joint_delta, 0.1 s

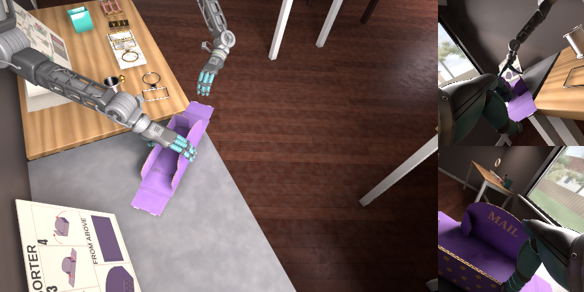R joints 0 18 -42 89 11 -27 4, 426 -15 825, 16 14 -98, 77 61 21, 96, tips 14 -37 105, 20 130 107, 4 130 108, -13 131 105. L joints -43 20 4 92 -63 50 55, 214 229 818, 33 -41 -85, -53 66 -53, 56, tips 15 -11 124, 21 -83 125, 4 -82 125, -13 -83 121. Torso joints 545. Base. Camera 924 -209 1607, -46 36 -81, 53 84 7

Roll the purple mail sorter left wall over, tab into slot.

R498499498494496499498500t500500500i502496503m500500500r500500500 L537489523382552591415501t500500500i500500500r500500500
